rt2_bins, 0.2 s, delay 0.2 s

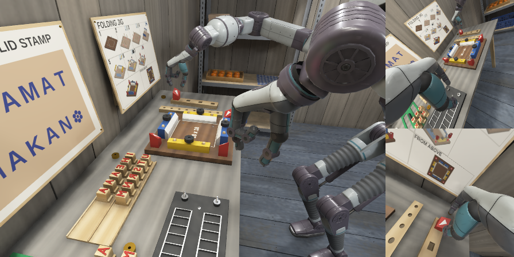R 801 -420 108, 0 -1 -100, 91 -42 0, 24, tips 21 27 153, 22 89 155, 9 54 93. L 710 339 213, 0 0 -100, -49 87 0, 26, tips 22 -26 153, 22 -90 155, 9 -54 93. Camera 893 695 479, -14 -86 -50, -99 15 1

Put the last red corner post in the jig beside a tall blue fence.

0 128 128 113 130 128 128 204 128 128 128 128 128 128 128 128 128 128 128 128 128 128 128 199 128 128 128 128 128 128 128 128 128
